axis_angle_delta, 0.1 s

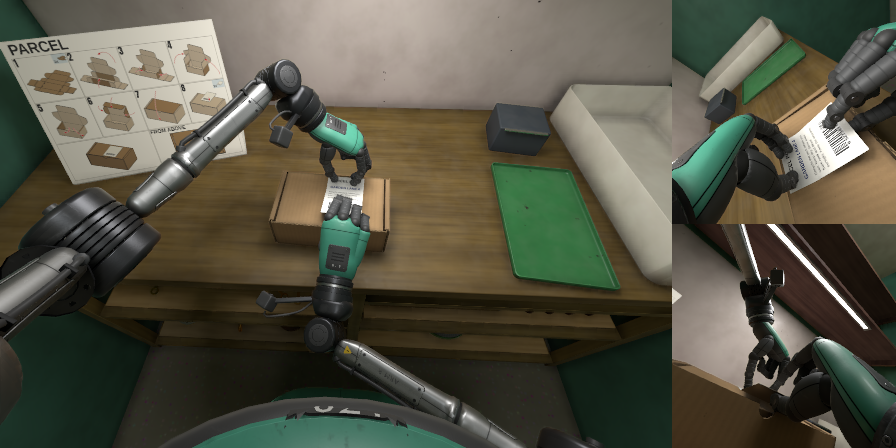R 449 18 109, 95 -7 -31, 30 -10 95, 9, tips 15 29 125, 16 61 125, 6 44 74, -10 41 66, -21 39 59. L 540 13 96, 1 -3 -100, 2 100 -3, 24, tips 15 -27 124, 23 -66 126, 6 -66 125, -10 -40 66, -21 -39 60. Base. Head 3 50. Camera 106 4 540, 58 4 -82, 6 -100 0

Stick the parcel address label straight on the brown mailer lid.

right position: -0.5 0.1 -0.2; rotation: -0.46 0.72 0.52 0.2; gripper: 1.3; thumb: 0.0 -0.3 0.0; index: 0.0 0.0 0.0; middle: 0.0 0.0 0.0; ring: 0.0 0.0 -0.1; little: 0.0 0.1 -0.1
left position: -0.1 0.1 -0.7; rotation: -0.74 0.66 -0.13 0.4; gripper: 2.5; thumb: -0.1 0.0 0.0; index: 0.0 0.0 0.0; middle: 0.0 0.0 0.0; little: 0.0 0.0 0.0
base: 0.0 0.0 0.0
